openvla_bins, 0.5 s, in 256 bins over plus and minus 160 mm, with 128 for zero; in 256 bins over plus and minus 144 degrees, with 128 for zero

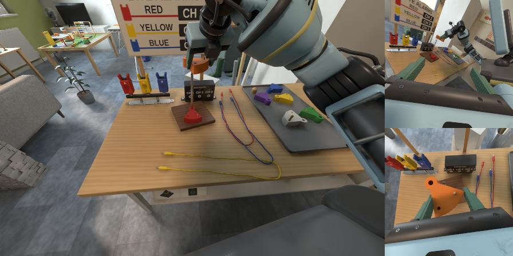R 25 -213 420, -18 18 97, 95 -22 21, 68. L -358 60 69, 73 -44 52, 67 35 -66, 110. Base. Head -15 46. Camera 420, 0 -69 -72

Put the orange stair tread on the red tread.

139 129 146 128 129 129 135 128 128 128 128 128 128 255 128 128 128 128 128
